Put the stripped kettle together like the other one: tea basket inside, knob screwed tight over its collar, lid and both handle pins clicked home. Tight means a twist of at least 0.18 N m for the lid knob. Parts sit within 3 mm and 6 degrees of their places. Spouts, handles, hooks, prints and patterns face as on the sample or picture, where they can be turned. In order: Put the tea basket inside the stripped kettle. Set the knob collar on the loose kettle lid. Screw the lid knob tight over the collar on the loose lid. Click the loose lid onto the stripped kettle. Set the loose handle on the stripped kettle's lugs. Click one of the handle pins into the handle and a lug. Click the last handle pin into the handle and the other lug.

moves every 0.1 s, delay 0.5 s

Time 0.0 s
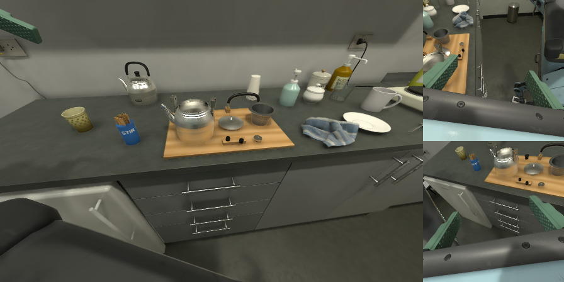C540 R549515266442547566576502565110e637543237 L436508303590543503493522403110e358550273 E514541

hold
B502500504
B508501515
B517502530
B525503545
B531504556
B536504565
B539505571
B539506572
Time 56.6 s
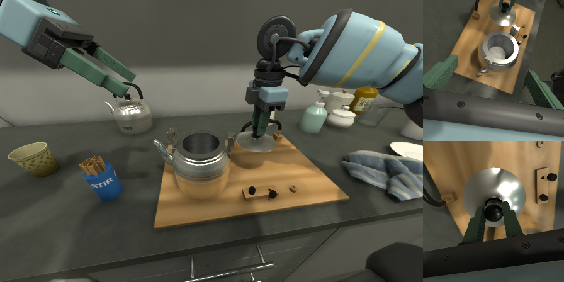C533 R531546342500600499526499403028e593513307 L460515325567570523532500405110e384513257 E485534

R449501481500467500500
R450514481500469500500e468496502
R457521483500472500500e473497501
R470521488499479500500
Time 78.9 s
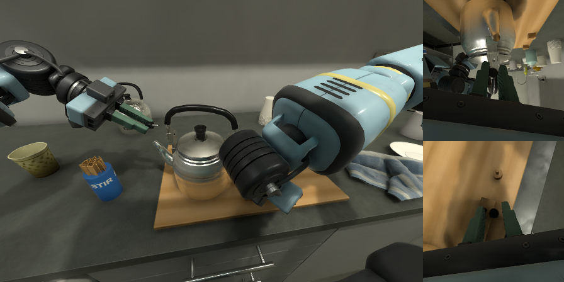C533 R540577309549580535558500419027e582506307 L462541330582557503515474595016e381526261 E485534

hold
hold
hold
hold
R500496500
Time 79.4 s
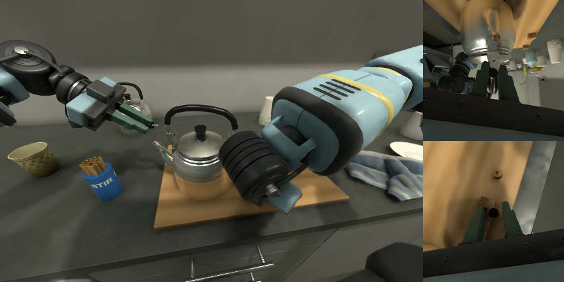C533 R540577309549580535558500419025e582506307 L462541330582557503515474595016e382526261 E485534

R500492500
R499491500
R499491500
R499486500500501502500e506491492
R499481501500502505500
R497482502499503514500
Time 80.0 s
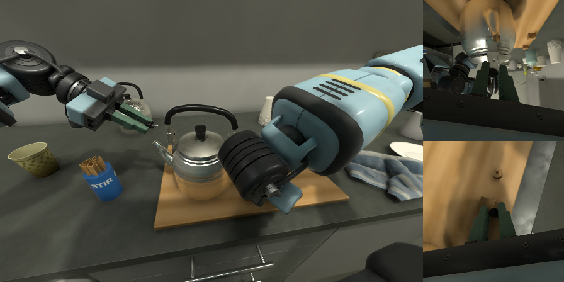C533 R540576308549580535559500419016e583505307 L462541330582557503515474595016e382526261 E485534

R495486504497505522500
R493486506496506528500
R492484507496507530500
R491482507497508531500
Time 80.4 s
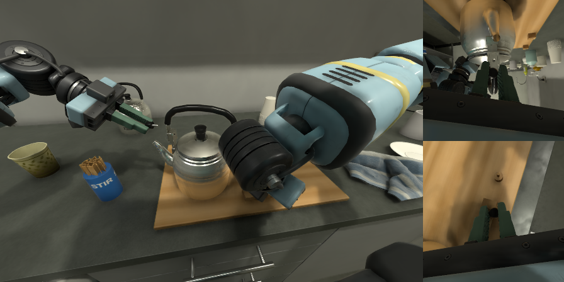C533 R539570308547581535558501418016e586502303 L462541330582557503515474595016e382526261 E485534

R490482506497507531500e541530486
R490481506496507532500
R491481507496507532500
R491480507496507531500
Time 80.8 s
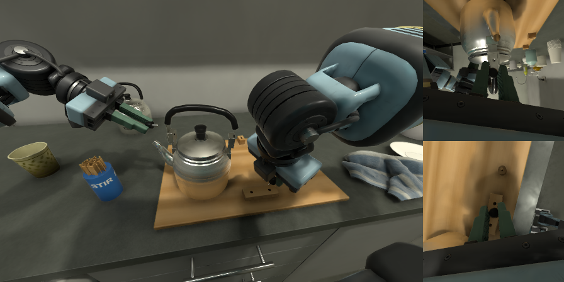C533 R537564310524593529550514415016e599506300 L462540330582557503515474595016e382526261 E485534

R491479507496507531500
R491478508497508531500
R492478508497507531500
R493479507497506528500
